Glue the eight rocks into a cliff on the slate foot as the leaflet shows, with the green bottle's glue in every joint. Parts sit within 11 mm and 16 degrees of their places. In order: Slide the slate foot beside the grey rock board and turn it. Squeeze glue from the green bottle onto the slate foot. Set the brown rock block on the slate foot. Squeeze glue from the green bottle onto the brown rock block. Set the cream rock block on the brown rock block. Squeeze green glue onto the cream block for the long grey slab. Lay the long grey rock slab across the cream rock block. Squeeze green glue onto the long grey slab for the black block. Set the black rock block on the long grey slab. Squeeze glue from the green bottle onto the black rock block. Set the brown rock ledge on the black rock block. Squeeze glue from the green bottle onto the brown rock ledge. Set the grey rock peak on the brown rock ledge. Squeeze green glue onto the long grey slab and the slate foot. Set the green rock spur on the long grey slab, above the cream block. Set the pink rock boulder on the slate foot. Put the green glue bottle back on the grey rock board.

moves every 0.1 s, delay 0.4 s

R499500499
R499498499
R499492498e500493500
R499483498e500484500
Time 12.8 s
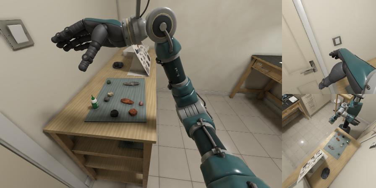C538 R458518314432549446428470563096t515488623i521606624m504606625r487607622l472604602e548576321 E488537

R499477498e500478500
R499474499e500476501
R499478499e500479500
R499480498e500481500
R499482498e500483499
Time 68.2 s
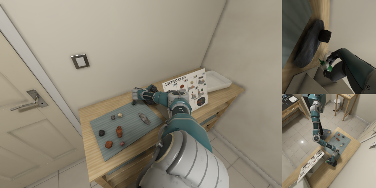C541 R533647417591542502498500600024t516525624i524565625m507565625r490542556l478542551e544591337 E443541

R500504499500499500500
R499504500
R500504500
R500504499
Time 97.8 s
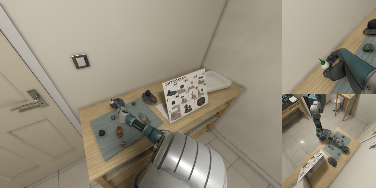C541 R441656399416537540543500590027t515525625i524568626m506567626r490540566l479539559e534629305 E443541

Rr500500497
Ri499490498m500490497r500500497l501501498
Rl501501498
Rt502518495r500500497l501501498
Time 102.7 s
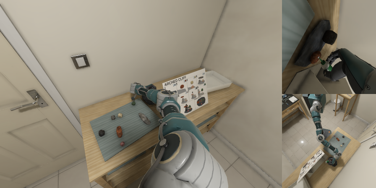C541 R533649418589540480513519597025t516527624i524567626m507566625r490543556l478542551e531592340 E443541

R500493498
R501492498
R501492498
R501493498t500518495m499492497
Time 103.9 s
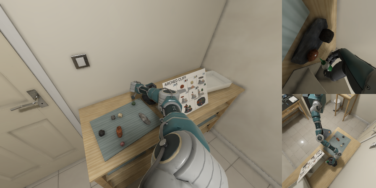C541 R533646417589540480512519597025t515527624i524566626m506566625r490543556l478542551e533590340 E443541

R468490491508504523500
R463493490509505525500
R462494489509505525500
R462494490509504526500
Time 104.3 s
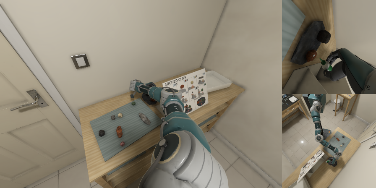C541 R530643417586547481512518598025t515527624i524566626m506566625r490543556l478542551e536588340 E443541

R463495489509504526500
R465496489509505526500
R465496490509505525500
R466497490509504525500
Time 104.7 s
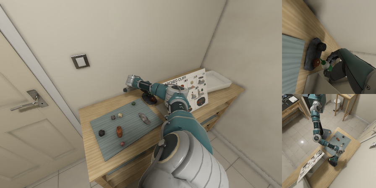C541 R514641413563576484513509599025t515527624i524566626m506566625r490543556l478542551e541585340 E443541

R467497490509504526500
R469497490509505526500
R470498490509505526500
R471499490510504526500e513498495
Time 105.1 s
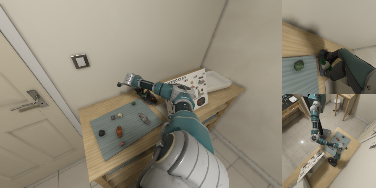C541 R497641410529596493517502598025t515527624i524566626m506566625r490543556l478542551e547583339 E443541

R472499490510504525500
R472499490509504525500
R472501491509504526500
R472503491509505526500
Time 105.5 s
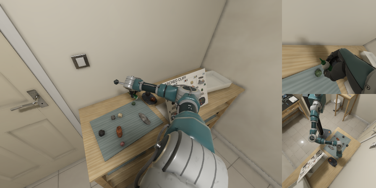C541 R482640406491599505524497597025t515527624i524566626m506566625r490543556l478542551e553583337 E443541

R472505491509505526500
R471509491510504526500
R470514491510504526500e484554470
R469519490509505525500e474558464
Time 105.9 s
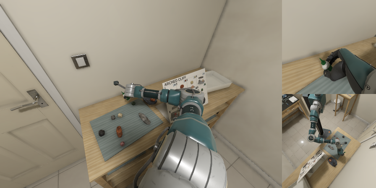C541 R468640403456587520531494595025t515527624i524566626m506566625r490543556l478542551e556586334 E443541

R469523491508505523500e465557459
R475523492507503517500t502518495i498490497
R483519493505502511500e470533468
R492511496502501506500e481519480
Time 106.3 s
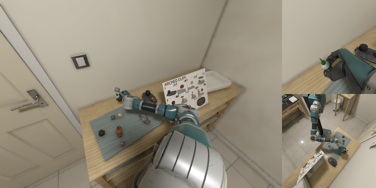C541 R454643400428561533539496592025t515527624i524566626m506566625r490543556l478542551e553606324 E443541

Re492507492
hold
hold
hold
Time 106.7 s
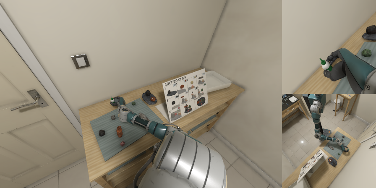C541 R443651398417537541544498590025t515527624i524566626m506566625r490543556l478542551e540626309 E443541

R500500499500500499500
R501502499499500498500
R501503499499500498500
R501503499499500498500
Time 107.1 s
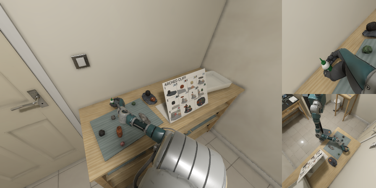C541 R442652397416536542544499590025t515527624i523566626m506566625r490543556l478542551e538628307 E443541

R500504498
R500504498
R500504499
R501504499
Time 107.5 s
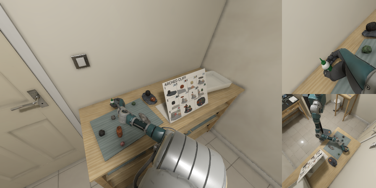C541 R442654397417538541544499590025t515527624i523566626m506566625r490543556l478542551e538627307 E443541

R501504499
R501505498t501513497i499492498m500494498
R500499499t500505499i500497499m500498499
Rt499500500i500501500m500501500
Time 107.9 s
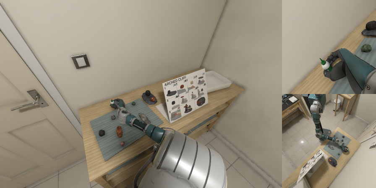C541 R442656398418539541544499590025t515527624i523566626m506566625r490543556l478542551e537627307 E443541

Rt499499500i500501500m500501500
Rt499498500i500502500m500502500
Rt499498500i500502500m500503500
Rt499495500i500505500m500506500r500499501l500499501
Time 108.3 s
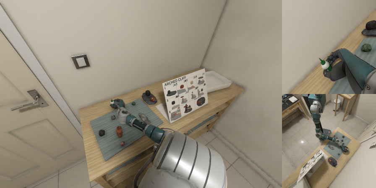C541 R442656398418539541544499590026t516526625i524567626m506566625r490543556l478542551e536628307 E443541

Rt500492500i500508500m500509500r500499502l500498504
R501498498r500498506l500499503
R509494494t500496500r500499504l501498504
R520488488r500497504l501498503
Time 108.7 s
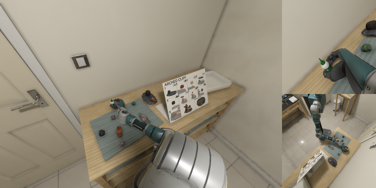C541 R442656398418539541544499590031t515523625i524570626m506569625r490543556l478542551e537628307 E443541

R526482486r500498503l501499503e533491498
R523479487r500499503e531488501
R514484491l501500502e520491501
R505493496r500500502e508496501
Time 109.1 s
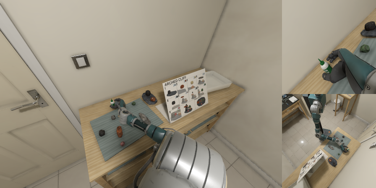C541 R445655396418539541544499590046t515516625i524577626m506577625r490541561l478539556e539628306 E443541

Rr500501502l500500501
Rl500501501
hold
Rt500499500i499503500m500498499
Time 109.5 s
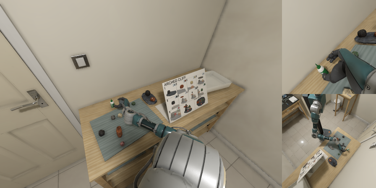C541 R453648392418539541544499590046t515516625i524577626m506578625r490539564l479538558e550624306 E443541

Rt500492501i498511501m499485492
Rt500482500i495520500m499474477
Rt500476499i494521499m500471460
Rt500480497i494517497m500482459
Rm501493474
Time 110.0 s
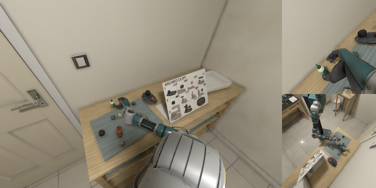C541 R453648392418539541544499590047t515516625i524578626m506577625r490540566l479539560e551623306 E443541

Rt500496499m501499490
Rm500499497
hold
Rm500500499
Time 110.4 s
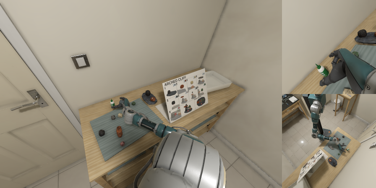C541 R453648392418539541544499590066t515492624i517602625m505545586r490540566l479539560e551623306 E443541

R500498498501499498500t500507502i499491502
R501493496500496492500t500511502i499485502
R502490494499493485500t500511501i499484496
R503491490499491479500t500510499i500488492
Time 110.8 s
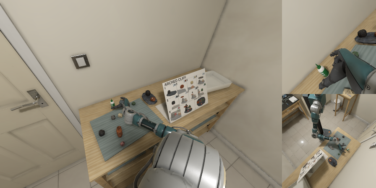C541 R453648392418539541544499590071t515488623i516605624m506543575r490540566l479539560e551623306 E443541

R504494486499490475500t500509495i500490485e515458534
R504495485499489474500t500510489i501494490e510457533
R503496486499489474500t501512483i501496492e504461530
R503497486499489474500t501509491i500498498e499467526
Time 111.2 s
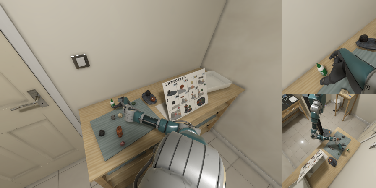C541 R454646391422551535537493593052t515499625i515588623m506544574r490540566l479539560e554618311 E443541

R503497487498490474500t500503502i501494496m500500498r500500499l500500499e495472522
R502497488498490474500t500500499i500499498m500499500r500500501l501500500
R501498489499489475500t499500498i500499500m500499500r501500500
R501500489499489475500t500507494i501496499m500500498r500500498l500500498
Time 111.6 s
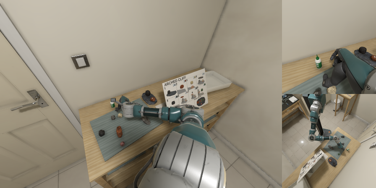C541 R456646384443578524518483597033t516514611i516579610m506544574r490540566l479539560e559601324 E443541

R501502490498489474500t500500497i500501499m500501500r499500500l499500500
R500506490498489474500t500499497i500502499r500500501l500500501
R500511491499489474500m500500502
R500517491499489474500l501500500
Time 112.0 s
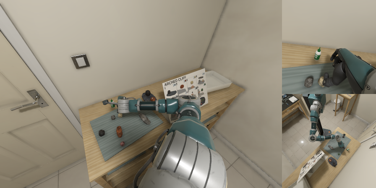C541 R458646380473595516496482598029t516516610i516577608m506543574r490540566l479539560e555593332 E443541

R500521491499490476500
R500521493499492479500
R500518495500494484500
R500510496500496492500
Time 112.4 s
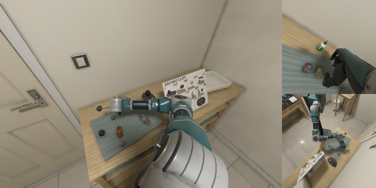C541 R460650376509599513474490596030t516516607i516578607m506544574r490540566l479539560e547595335 E443541

hold
R500499499500500500500
hold
hold
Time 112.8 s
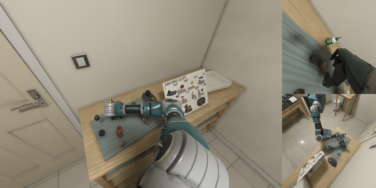C541 R461658374534593514462499593030t516516607i516578607m506543574r491540566l479539559e537600334 E443541

hold
R500500499
R500502499
R500503500
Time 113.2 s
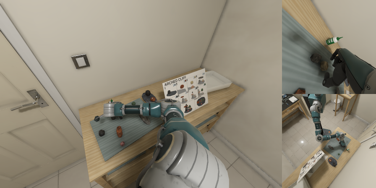C541 R461658374535593514462500592030t516516607i516578607m506543574r491540566l479539559e536601334 E443541

R500503500
R500504499
R500505498
R501505499
R501505499t500502500i500498501
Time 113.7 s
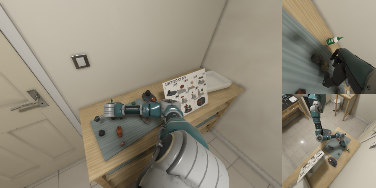C541 R461659374535593514462500592030t516516607i516578607m506543574r491540566l479539559e536601334 E443541

R500505499t500503500i500497500m500500499r499500499
R500505498i500498500m500500499r499500500
R500505498t501503499i501497499r500500499
R500505499t501500500i500500501m500500501r501500500
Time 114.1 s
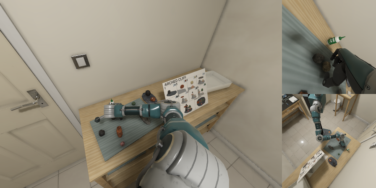C541 R461662374535593514462500592030t516516607i516578607m506543574r491540566l479539559e536602334 E443541

R500505499i500501500m500500501r501500500
R501504499r499500500
Ri500501500r499500500
R500499498
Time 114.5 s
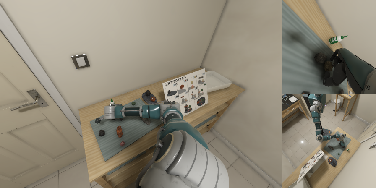C541 R461664374535593514462500592025t516519607i516575607m506543574r490540566l479539559e535603333 E443541

hold
hold
hold
hold
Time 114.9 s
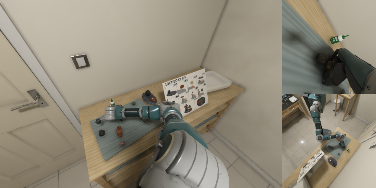C541 R460665374534593515462500592025t516519606i516575607m506543575r490540566l479539559e535604333 E443541

hold
Rt500505500i500495501
Ri500495500
hold
Ri501495500
Rt500498499i500498499
Rt500502498i501495498m500500497r500501498l500500498
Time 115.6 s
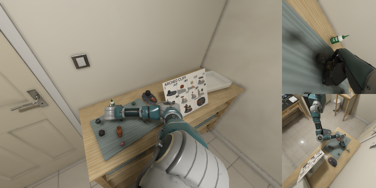C541 R460665374534593515462500592023t516521607i516574608m506543575r490540566l479539559e535604333 E443541

Rt500506497i501493497r500500497
Rt500506499i501494498m500500497l501500497
Rt501504500i501495500m500500497r500500497
Rt501503500i501496500m500500497r500500497l501501498
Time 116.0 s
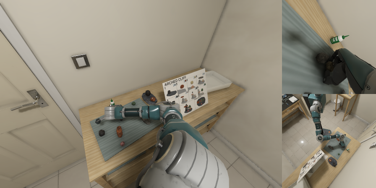C541 R460665374534593514462500592020t516522606i517570607m506543574r490540566l479539559e535604333 E443541

Rm500500497l500500498
Rt500503499m500500497r500500497l500500498
Rm500500497l500500498
R500494499
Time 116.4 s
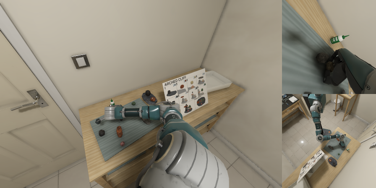C541 R460665374535593514462500592018t517523607i517568607m506544570r490540562l479539556e535604333 E443541

R500481499500501500500m500500497r500501498l500501498
R504467503500505500500
R512458508500510500500
R525462516500515500500m500501499r500501499l500501499
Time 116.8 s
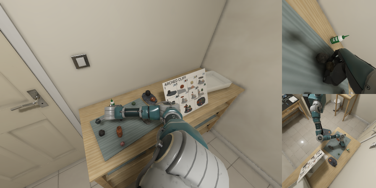C541 R460665374535593514462500592017t517524607i518568608m506544566r490540559l479540554e535604333 E443541

R540478525500520500500t500503498i500496498
R550494532500522499500t500504498i500495498r500501499
R553501534500522499500t500505498i501494498r500501499
R554503534500522500500t500503498i501494498e516485502
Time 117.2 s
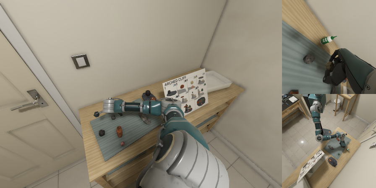C541 R464651377535593511471500596017t517524607i518568608m506544564r490541558l478541552e536600335 E443541

R554504534500522500500t500504498i501493497r499501499e512487502
R554504534500523499500t500503498i501494498m500501499e506492502
R553505533500524499500t500504498
R552505532501523500500t500505498i501492497
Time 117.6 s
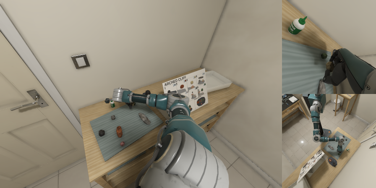C541 R485649390538593498503500600018t517524607i517569608m506545563r490542557l478541551e543594336 E443541

R550507530501519500500t500506498
R544508526500514499500t500507497i501491496
R533508519500509499500
R520506511501504500500t500509497i502489496
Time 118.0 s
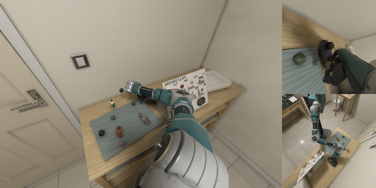C541 R508651405535593485537501593018t517524607i518569608m506546563r490543556l478541551e546589337 E443541

R508502504
R502499500t500508497i502490497
Rt500505498i501493498
Rt499504498i500494498
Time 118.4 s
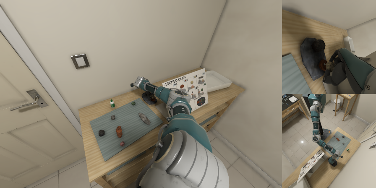C541 R524655415532592478555501584018t517524607i517568607m506546562r490543556l478541551e544590337 E443541

R500500498m500499501
R500502498
R500504498
R500505498500499500500
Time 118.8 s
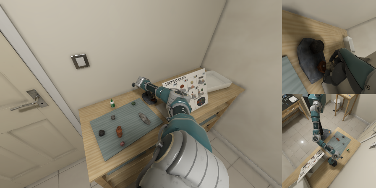C541 R525655416532592479555501584018t517524607i517568608m506546562r490543556l478541551e544590338 E443541

R500504498
R501503498500499500500
R500502498
R500502498
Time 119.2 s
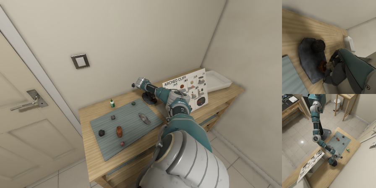C541 R525657416532593479554501584017t517524607i517568608m506545563r490543556l478541551e543591337 E443541

R500502498
R500502498
R501502498
R500499498t500505498i501493497
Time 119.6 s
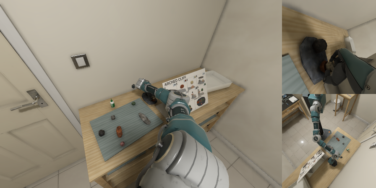C541 R525659416532592479553501585017t517524607i517568608m506545563r490543556l478541551e543591337 E443541

Ri501492497
hold
hold
Rm500501499
